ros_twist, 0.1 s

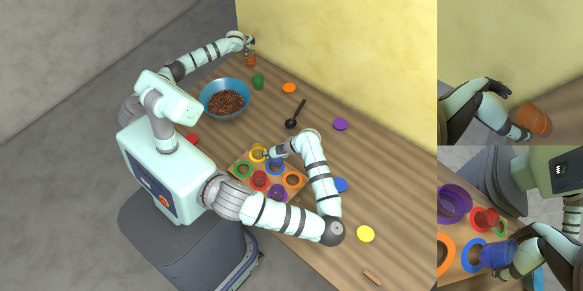R 357 -157 117, 26 27 -93, -72 69 0, 46, tips 13 8 105, 18 67 106, 3 67 105. L 733 319 98, 16 7 -99, -92 -36 -17, 70, tips 12 2 104, 18 -80 105, 3 -81 105. Base. Camera -177 -607 1292, 30 46 -83, 70 -70 -13

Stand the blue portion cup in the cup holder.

right_twist: {linear: {x: 0.001, y: 0.011, z: -0.056}, angular: {x: 0.00, y: 0.00, z: 0.00}}
right_gripper: {position: 0.031}
right_thumb: {thumb_x: 0.000, thumb_y: 0.000, thumb_z: 0.000}
right_index: {index_x: 0.000, index_y: 0.000, index_z: 0.000}
right_middle: {middle_x: 0.000, middle_y: 0.000, middle_z: 0.000}
left_twist: {linear: {x: 0.000, y: 0.000, z: 0.000}, angular: {x: 0.00, y: 0.00, z: 0.00}}
left_gripper: {position: 0.070}
left_thumb: {thumb_x: 0.000, thumb_y: 0.000, thumb_z: 0.000}
left_index: {index_x: 0.000, index_y: 0.000, index_z: 0.000}
left_middle: {middle_x: 0.000, middle_y: 0.000, middle_z: 0.000}
cmd_vel: {linear: {x: 0.000, y: 0.000}, angular: {z: 0.00}}
